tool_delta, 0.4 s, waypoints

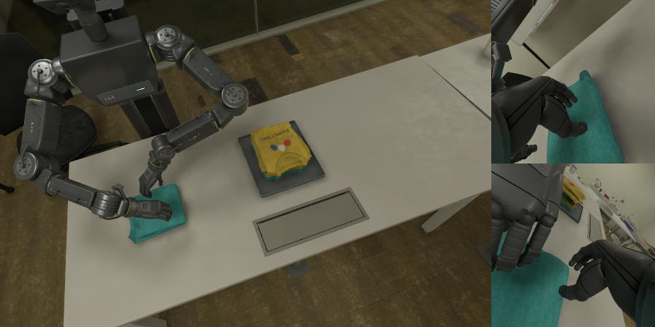R -390 910 404, 7 100 4, 98 -7 16, 37, tips 13 15 104, 18 64 105, 4 65 105, -11 64 102, -23 66 92. L -434 909 511, 0 100 -3, 82 2 56, 37, tips 13 -15 104, 18 -64 105, 3 -64 105, -10 -65 102, -23 -67 91. Base. Camera 997, -8 83 55, 100 10 0

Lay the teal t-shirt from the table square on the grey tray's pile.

R511553524515496499499t500500500i500500500m500500500r500500500l500499501 L488558519516504502499t500501500m500500500l500500500 B500500500
